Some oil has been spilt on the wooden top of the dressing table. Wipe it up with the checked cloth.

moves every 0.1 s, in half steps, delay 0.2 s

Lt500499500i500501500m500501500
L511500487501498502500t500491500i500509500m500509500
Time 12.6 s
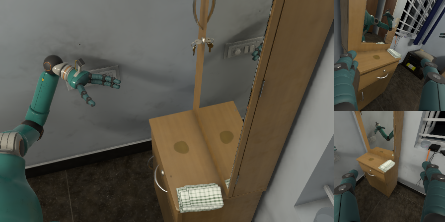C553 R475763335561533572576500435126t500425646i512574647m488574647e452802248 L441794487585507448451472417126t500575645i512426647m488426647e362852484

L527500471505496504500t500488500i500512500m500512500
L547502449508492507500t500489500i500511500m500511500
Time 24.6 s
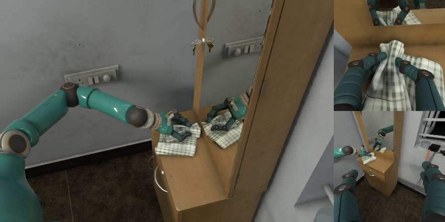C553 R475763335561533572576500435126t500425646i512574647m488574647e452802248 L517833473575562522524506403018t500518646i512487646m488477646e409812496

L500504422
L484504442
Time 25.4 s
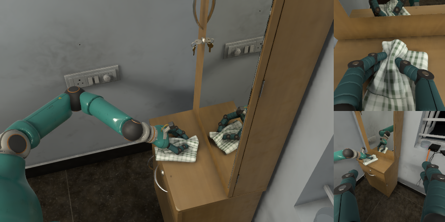C553 R475763335561533572576500435126t500425646i512574647m488574647e452803248 L510834467575562522523506403017t500518646i512487646m488481645e407812497

L519504551
L534504520
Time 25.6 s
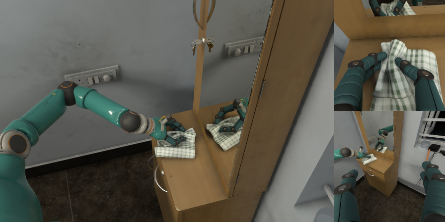C553 R475763335561533572576500435126t500425646i512574647m488574647e452802248 L510834475575562522523506403017t500518646i512487646m488481645e402810500

L541504480
L543504449
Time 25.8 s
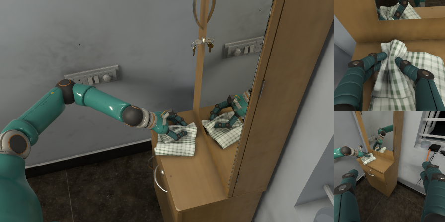C553 R475763335561533572576500435126t500425646i512574647m488574647e452802248 L512833478575562522523506403017t500518646i512487646m488481645e402810500

L535504423
L521506411
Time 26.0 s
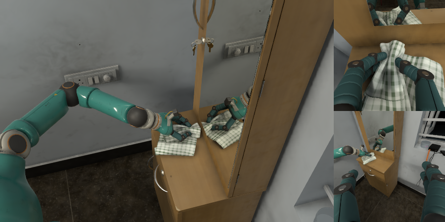C553 R475763335561533572576500435126t500425646i512574647m488574647e452802248 L517833474575562522524506403018t500518646i512487646m488477646e409812496

L505504410
L496504418
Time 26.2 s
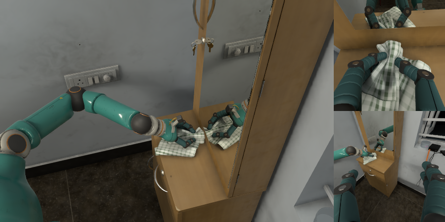C553 R475763335561533572576500435126t500425646i512574647m488574647e452802248 L519833467575562522524506403019t500518646i512487646m488476647e412813494

L499504423
L503504432
